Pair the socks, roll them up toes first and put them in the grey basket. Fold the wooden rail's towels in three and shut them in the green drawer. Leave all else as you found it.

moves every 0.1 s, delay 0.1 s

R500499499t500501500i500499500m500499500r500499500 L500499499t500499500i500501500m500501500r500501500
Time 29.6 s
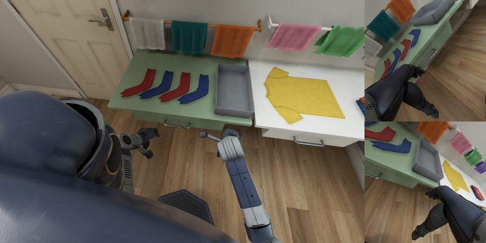C559 R552663314500600500547500588096t515488623i521606624m504606625r487607622l472604602e562631217 L464679320500600500453500412096t515512623i521394624m504394625r487393622l472396602e469621225 E529558

R504498497t500504501i500498501l500499500 L501497499500501500500t500497501i500502501l500501500
R511497495500499500500t500509502i500496501m500497500r500496500l500497502 L504494499500504500500t500489503i500506502m500505500r500504500l500503502
R520495493500498500500t500502501i500498501m500497500r500497500l500498501 L507489500500507500500t500498501i500502501m500503500l500502501
R526493490500497500500i500498500m500499500r500499500l500501500 L509485500500509500500t500499500i500502500m500501500r500501500l500499500
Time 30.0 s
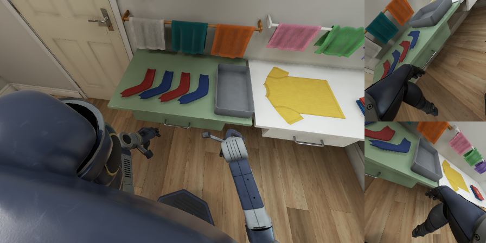C559 R555662313500600500546500589095t515494624i521602625m504604625r488604622l472603603e562631216 L465677320500600499449499414093t515506625i521398626m504397625r488396622l472397603e468621225 E529558

R531492488501497500500t500501500i500499500r500497500l500497502 L511482500500510500500m500501500r500504500l500503502
R535492487500497500500t500508501i500496501m500499500r500494500l500497502 L513481500500511500500t500492502i500503501m500503500r500506500l500503502
R536491487500497500500t500504500i500496500m500496500r500497500 L513480501500512500500t500497500i500504500m500504500r500503500
R536491487500497500500t500503500i500495500m500494500r500496500l500497502 L513480501500512499500t500498500i500505500m500505500r500504500l500503502
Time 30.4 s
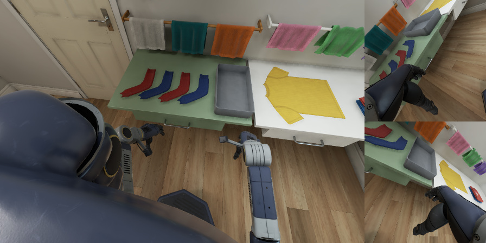C559 R570658308500600500542500591089t515498625i521600626m504603625r488599622l472599605e558631210 L470669321499600500436499423089t515504625i521400626m504399625r488401622l472401605e466623228 E529558

R536491487500496500500t500502499m500495500r500495500l500497501 L513480501500512499500i500502499m500505500r500505500l500503501
R536490488500496499500t500503500i500496500m500494500l500497501 L512480501500512500500t500498499i500503499m500505500l500503501
R536491487500497499500t500503500i500496500m500495500r500495500l500499501 L512480501500512500500i500504500m500505500r500505500l500501501
R536491487500497500500t500504500i500496500m500495500r500495500l500496502 L513480500500511500500t500496500i500505500m500505500r500505500l500504502
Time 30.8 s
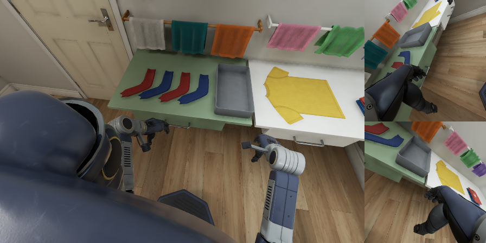C559 R586654303500600500537500593079t515500625i521594626m504596625r488594622l472594607e556631209 L476660322500600500423500437081t515502625i521406625m504405625r488406622l472406607e464625234 E529558

R535491488500497500500i500496500m500495500r500495500l500495502 L513481500500511500500t500495500i500506500m500505500r500505500l500505502
R532492488500497500500t500504500i500496500m500495500r500495500 L511482500500511499500t500495500m500505500r500505500
R526493490500497500500t500504500i500496500m500495500r500496500l500497501 L509485500500509499500t500496500i500505500m500505500l500503501
R520495492t500504500i500496500m500495500 L507489500500507500500t500496500
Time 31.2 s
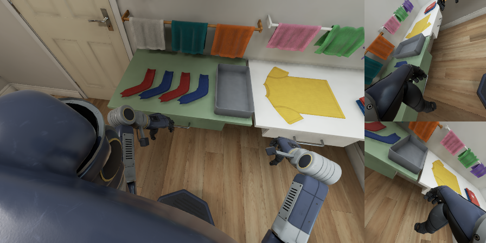C559 R602651298500600500532500595068t515505625i521588626m504589625r488587622l472590609e559631213 L482652322500600500413500452068t515496625i521413625m504412625r488413622l472410609e463628242 E529558

R513496495500499500500t500509500i500496500m500498500 L504493500500504500500m500501500
Rt500501500i500499500m500498500 Lt500491500i500505500m500502500
Rt500508500i500496500m500497500 Lt500498500i501500500m500501500
Rt500497500i500501500m500499500 Lt500495500i500502500m500502500
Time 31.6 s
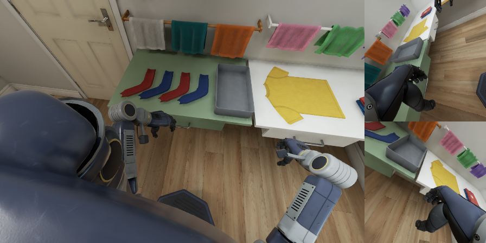C559 R605650297500600500531500595059t515511625i521585626m504585625r488586622l472589609e560631214 L483650322500600500411500455059t515490625i521417625m504415625r488414622l472411609e463629244 E529558

Ri500501500 Lt500502500i500498500m500499500
Rm500501500 Lm500499500
Li500498500
R499499498
Lt500501500
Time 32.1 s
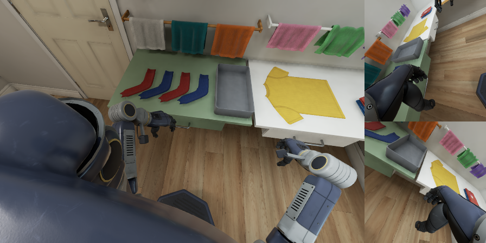C559 R605650297500600500531500595062t515508625i521585626m504585625r488586622l472589609e560631214 L483650322500600500411500455061t515491625i521415625m504414625r488414622l472411609e463629245 E529558

hold
hold
hold
B504504502
B510510506
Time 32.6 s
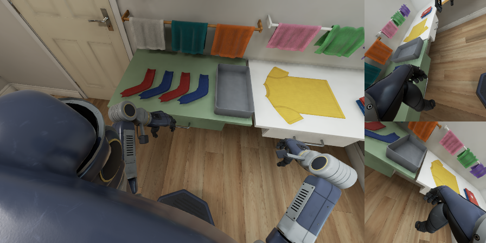C559 R605650297500600500531500595062t515508625i521585626m504585625r488586622l472589609e560631214 L483650322500600500411500455062t515492625i521415625m504414625r488414622l472411609e463629244 E529558

B517516511
B523522515
B529528519
B534534522
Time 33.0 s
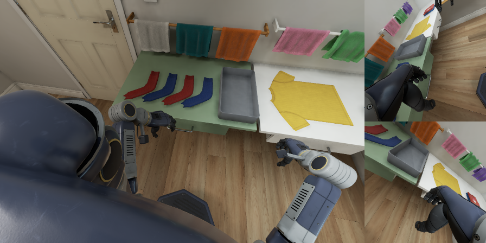C559 R605650297500600500531500595062t515508625i521585626m504585625r488586622l472589609e559631218 L483650323500600500411500455062t515492625i521415625m504414625r488414622l472411609e462629248 E529558

R499500501 B538538524
B542542526
B545544529
B546546530
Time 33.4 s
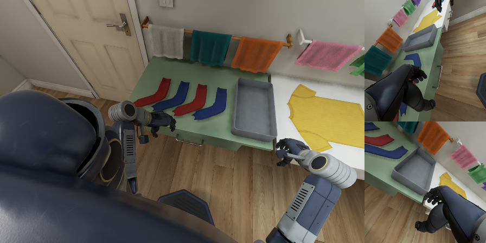C559 R605650297499600500531500595062t515508625i521585626m504585625r488586622l472589609e560631215 L483650323500600500411500455062t515492625i521415625m504414625r488414622l472411609e463629245 E529558

B547548531
B548549531
B548547531
B546545530
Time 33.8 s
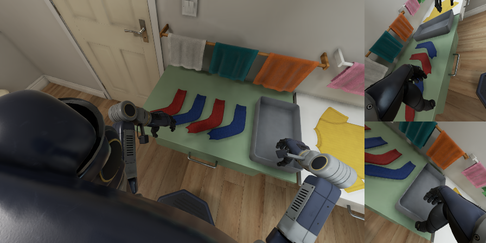C559 R605650297500600500531500595062t515508625i521585626m504585625r488586622l472589609e559631218 L483650322500600500411500455062t515492625i521415625m504414625r488414622l472411609e462629247 E529558

B543543528
B540540526
B536536523
B532532520
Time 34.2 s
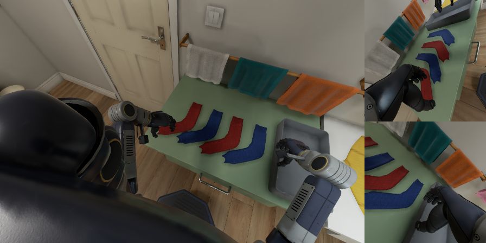C559 R605650296500600500531500595062t515508625i521586626m504585625r488586622l472589609e560631213 L483650322500600500411500455062t515492625i521415625m504414625r488414622l472411609e463629243 E529558

B527526517
B521520513
B514514509
B507508505
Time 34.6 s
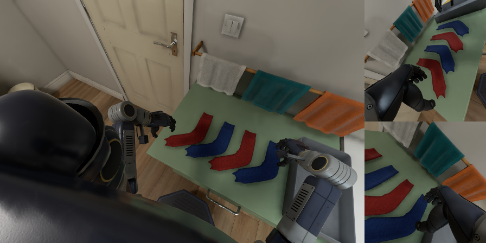C559 R605650296500600500531500595062t515508625i521586626m504585625r488586622l472589609e560631213 L483650322500600500411500455062t515492625i521415625m504414625r488414622l472411609e463629243 E529558

hold
hold
hold
hold
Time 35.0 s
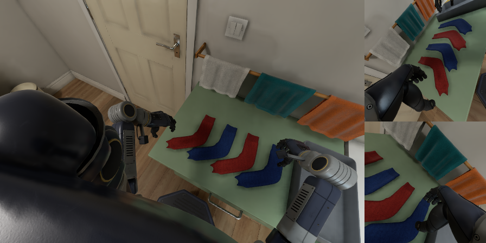C559 R605650296500600500531500595062t515508625i521586626m504585625r488586622l472589609e560631214 L483650322500600500411500455062t515492625i521415625m504414625r488414622l472411609e463629245 E529558

hold
hold
hold
hold
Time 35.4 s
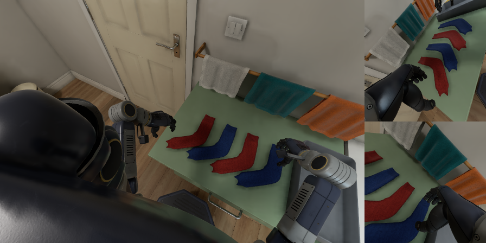C559 R605650297500600500531500595062t515508625i521586626m504585625r488586622l472589609e560631214 L483650322500600500411500455062t515492625i521415625m504414625r488414622l472411609e463629244 E529558

hold
hold
E493499
E470497
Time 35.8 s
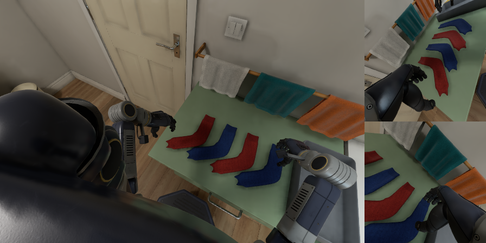C559 R605650297500600500531500595062t515508625i521586626m504585625r488586622l472589609e560631214 L483650323500600500411500455062t515492625i521415625m504414625r488414622l472411609e463629245 E529558

E439493
E413490
E404489
E418490
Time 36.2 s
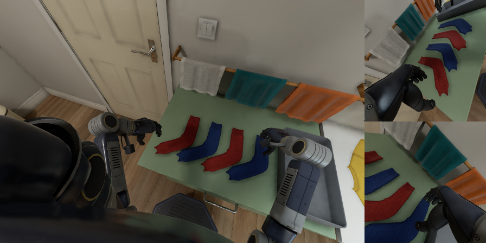C558 R588650316500600500511500599062t515508625i521586626m504585625r488586622l472589609e561632225 L464650315500600500422500437062t515492625i521415625m504414625r488414622l472411609e461629235 E517557

E448494
hold
hold
hold
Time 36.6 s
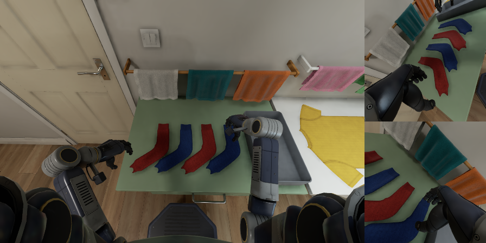C556 R560651335500600500482500598062t515508625i521586626m504585625r488586622l472589609e559632241 L440651300500600500443500418062t515492625i521415625m504414625r488414622l472411609e460630222 E500555

hold
hold
hold
R497500502 L509500500500501500500m500501500r500501500
R493500506r500499500l500498500 L519500501500502500500i500501500m499500500l500502500
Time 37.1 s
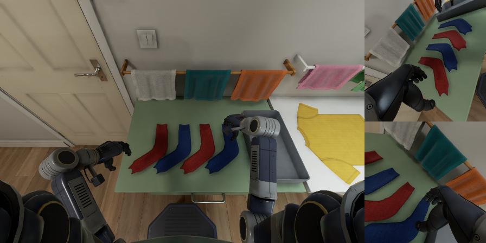C556 R559651336500600500482500598062t515508625i521586626m504585625r488586622l472589609e560632242 L441651300500600500443500418062t515492625i521415625m504414625r488414622l472411609e460630221 E500555

R490500510500501500500t500505500i500498500m500499500 L528500501500503500500t500495500i500503500m500501500r500501500
R488502512t500502500r500499500 L534501502500503500500t500499500i500502500m500502500r500501500
R486503513t500504500i500497500m500498500r500499500 L538503502500504500500t500496500i500502500r500501500
R485504514501501500500t500500499i500499500r500498500l500499500 L540504502501504500500t500500499r500502500l500501500
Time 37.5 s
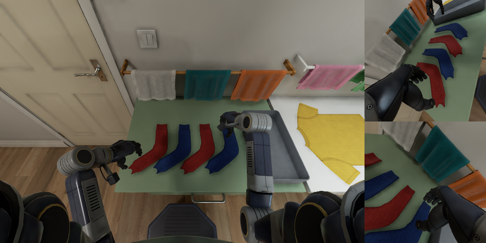C556 R553652341500600500482500598058t515511625i521584626m504584625r488585622l472587609e561632246 L455652301500600499439499421058t515489625i521417625m504416625r488415622l472413609e459629215 E500555

R486505514t500504500i500498500 L540506502501504500500m500501500
R486506513500501500500t499500500i500499500l500499500 L539507503500504500500t499500500r500502500l500501500
R487508512500501500500t500499500m500499500 L538508503500504499500t500500501m500501500
R488509512t499500500r500499500l500499500 L537509502501505499500t500499500l500501500
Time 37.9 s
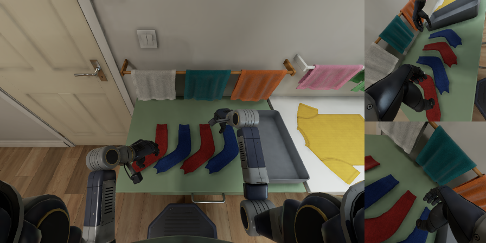C556 R548655347500600500484500599055t515513624i521582626m504583625r488583622l472585610e562631250 L471655302500600499435499424057t515489624i521417625m504417625r488417622l472415610e456628213 E500555

R488509511501501500500t500499500i500499500m500498500 L536509502501505500500t500494500i500503500m500501500r500501500
R489510510501502500500i501500500m499500500r500498500l500498500 L535510502500504500500t500499500i500502500m500502500r500502500l500502500
R489511509t500505500i500498500m500499500 L534511502500504499500t500496500i500503500
R489512509500501500500t500502500m500498500r500498500 L533512502500504499500t500501500i500501500m500501500
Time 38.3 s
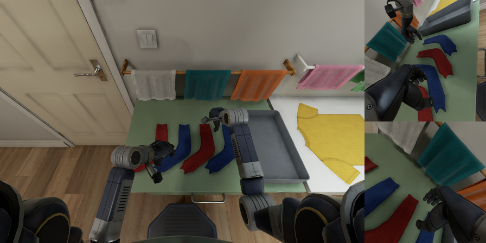C556 R543659352500600500486500599055t515512624i521582626m504582625r488582622l472583610e562631253 L487659304500600500430500429052t515486624i521419625m504418625r488418622l472417610e453629214 E500555

R491513509500501500500t500504500i500497500 L532513502501504500500m500501500
R491514508500501500500t501500500m500498500r500498500l500499500 L531514502501504500500t500501500r500502500l500501500
R491518507t500504500i500498500 L529518502500504500500i500501500m500502500
R491523506501502500500t500499500r500498500l500498500 L528522501500504500500i500501500m500501500l500502500
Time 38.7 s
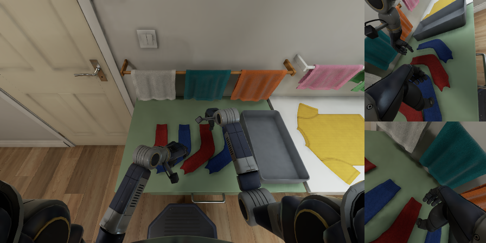C556 R538667357500600500487500599048t515516624i521579626m504580625r488580622l472582610e561630257 L502667305499600500425499434051t515486624i521420625m504420625r488420622l472418610e450631222 E500555

R493525505t500499500m500498500 L526525501501503499500t500495500i500503500m500501500
R494524505500501500500t500500499i500499500m500499500 L522525501501502499500t500498500i500501500m500502500r500501500
R495520504500501500500t500501500m500499500 L517521500500502500500t500496500i500502500
R497515502t500501500m500499500 L512515501500502500500t500501500i500499500
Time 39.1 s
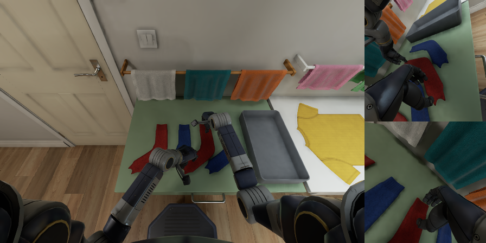C556 R535677359500600499489501599047t515516624i521578626m504579625r488579622l472581610e561630258 L512677306500600500423500437046t515483624i521422625m504421625r488421622l472419610e449631226 E500555

R499508500 L506508500i500499500
Rt500499500 Li500499500
hold
Li500501500
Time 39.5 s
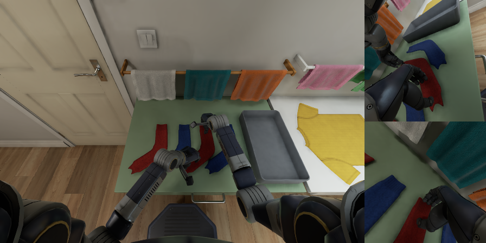C556 R535680359500600500490500599046t515516624i521578626m504578625r488579622l472581610e560630258 L514680306500600500422499438047t515484624i521422625m504422625r488421622l472419610e449632228 E500555

hold
hold
R499501499500501500500 L500501499
R499503499 L500503499
R500504498 L500505499
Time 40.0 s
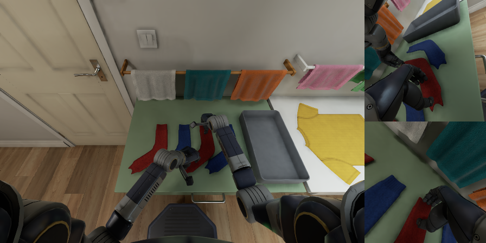C556 R535681359500600500491500600047t515516624i521578626m504578625r488579622l472581610e560630258 L514681306500600500422500438047t515484624i521423625m504422625r488421622l472419610e449632228 E500555

R500505498 L500506499
R500507498 L500506499
R500507498 L500506500
R500505498 L499505500
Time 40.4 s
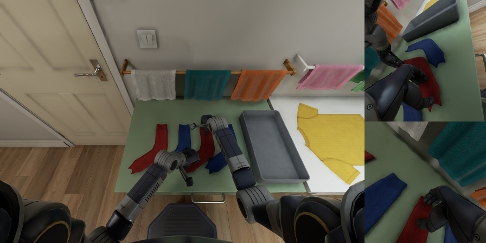C556 R535683359500600500491500600047t515516624i521578626m504578625r488579622l472581610e560630258 L514683306500600500422500438047t515484624i521423625m504422625r488421622l472419610e449632228 E500555

R500503499 L499503499500500499500
R500501499 L500502499
hold
hold
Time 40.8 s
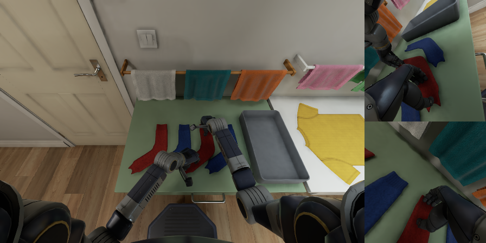C556 R535685359500600500491500600047t515516624i521578626m504578625r488579622l472581610e560630258 L514685307500600500422500438047t515484624i521423625m504422625r488421622l472419610e449632228 E500555

L500499499
hold
hold
L499499498
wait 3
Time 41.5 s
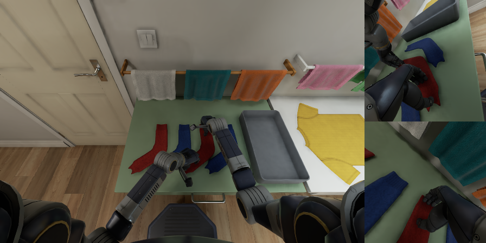C556 R535685359500600500491500600047t515516624i521578626m504578625r488579622l472581610e560630258 L514685306501600500422500438047t515484624i521423625m504422625r488421622l472419610e449632228 E500555

R500500499 L500500499
R500502499 L500502499
R500503499 L500504499
R500503499 L500504499
R500504499 L500504499
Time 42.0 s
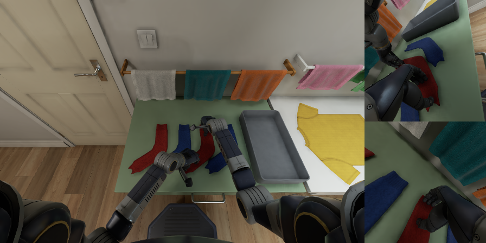C556 R535686359500600500491500600047t515515624i521577626m504577625r488579622l472581610e560630258 L514686307501600500422501438046t515484624i521423625m504423625r488421622l472419610e449632228 E500555

Rt500501500 L500505499i500499500
Ri500501500m500501500
hold
hold
Li500498500m500498500
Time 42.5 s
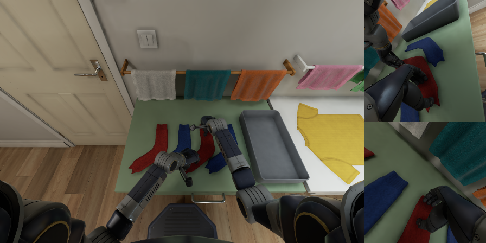C556 R535686360500600500491500600047t515515624i521577625m504577625r488579622l472581610e560630259 L514686307501600500422501438047t515485624i521423625m504423625r488421622l472419610e449632229 E500555

Rm500501501 Lt500499500
Lm500498501
Lt500498500
R500504498t500504500i500498500m500499500r500493500l500493500 Lt500495499i500501500m500500501r500506500l500506500
Rt501511499i500494499m500498500 L499504499t501487499i500506500m500502500
Rt501519497i500491498m500496499 Lt502479496i500511499m500505499
Rt501518497i500491499m500495499r500497500l501497500 Lt502481496i500511498m500506499r500503500l501503500
R500504498t501516496i500491499m500494499r500497500l501497500 Lt501485496i500511498m500507499r500505500l501505500
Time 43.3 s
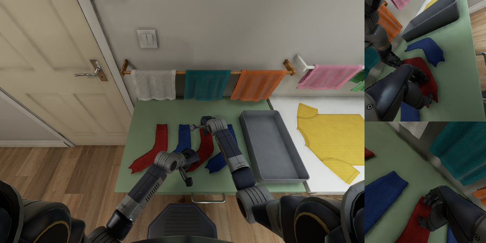C556 R535686359500600500491500600030t516527623i521570624m504574624r488572622l472574610e560630259 L514686307501600501422501438027t516469622i521429625m504426624r488427622l472425610e449632229 E500555

Rt500508498m500495500r500495500l500495500 Lt500496500i500506499r500506500l500506500
Rt500500501i500497500r500495500l500495500 L499504497t499504502i500502501m500502501r500505500l500505500
Rt499496502i500500501m500498501r500495500l500495500 Lt499507503m500501501r500504500l500504500
R501504498t499495502i500501501 Lt499507502r500504500l500504500
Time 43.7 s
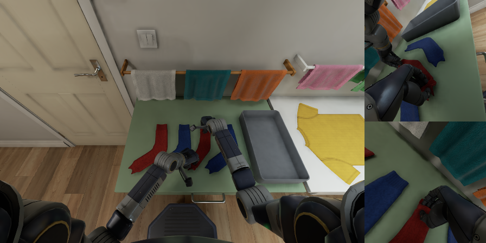C556 R535686359500600501491499600016t516535621i521564624m504568624r488566622l472568610e560630258 L514686307501600501422501438015t516464621i521435624m504432624r488433622l472431610e449632229 E500555

Rt499495502m500499501r500497500l500497500 L499505497
Rr500497500 Lt500504501r500503500l500502500
Rt499495502l500498500 Li500499501m500500501
Rt499495501i500502501r499500500l500499500 Lt500503501r499500500
Rt499493501i500504501m500502501r499504500l500503500 L499504497t500505501i500497501m500499501r500496500l500497500
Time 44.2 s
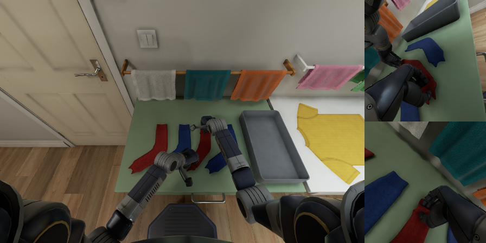C556 R535686360500600501491499600018t516533623i521564625m504567624r488562622l472564610e560630259 L514686307501600501422502438020t515469623i521435625m504433625r488438622l472435610e449632229 E500555

Rt499491501i500506501m500503501r500508500l500508500 Lt500507501i500495501m500497501r500492500l500493500
Rm500504501r500508500l500508500 Lt500507501i500495501r500492500l500492500
Rt500492502i500505501m500504501 Lt500506501i501494501m500497501
R500504497t500492502i500505501m500504501 Lt500505501m500497501
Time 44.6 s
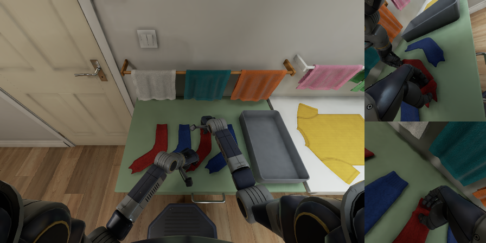C556 R535686360500600501491499600026t515527624i521568625m504569625r487571622l472572610e560630259 L514686307501600501422501438028t515475624i521432625m504431625r487429622l472427610e449632229 E500555

Li501495500m500496500
Rt499493501i501504500m500503501 Lt500504500i500495500
R501505498t500499500i501499500m500499500r500498500l500498500 L499504498t500497500i500501500m500501500r500507500l500507500
Rt500501500m499500500r500496500l500497500 Lt501492499i500506500m500504500
